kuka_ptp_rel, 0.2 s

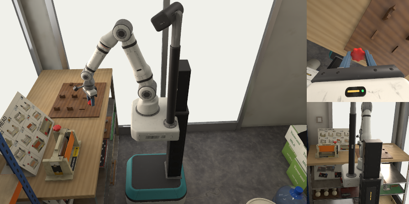R joints 6 13 132 0 31 -43, 440 -41 99, 6 -1 -100, 60 -80 4, 42. Torso joints 556. Base. Camera 84 1231 1099, -4 -78 -62, -100 4 1

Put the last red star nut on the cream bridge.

PTP_REL {A1 -5.47, A2 -4.68, A3 0.94, A4 -0.12, A5 -1.05, A6 -8.16}
GRIP(31.7)
